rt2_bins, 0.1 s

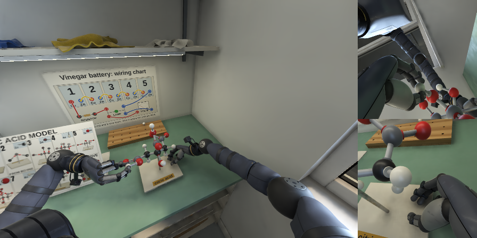R 510 231 35, -57 46 -69, 72 68 -15, 22, tips 15 28 124, 24 65 125, 7 65 124, -10 41 66, -22 39 60. L 309 318 196, 76 -61 -21, 60 79 -12, 12, tips 15 -34 124, 24 -61 125, 6 -61 125, -10 -43 56, -22 -42 51. Base. Head 22 33. Camera 126 32 591, 78 31 -54, 37 -93 0

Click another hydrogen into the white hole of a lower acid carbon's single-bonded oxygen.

0 128 128 128 128 128 128 173 128 128 128 128 128 128 128 128 128 128 128 128 128 128 128 126 129 128 128 128 128 254 128 128 128 128 128 128 128 128 128 128 128 128 128 128 128 128 128 128 128 128
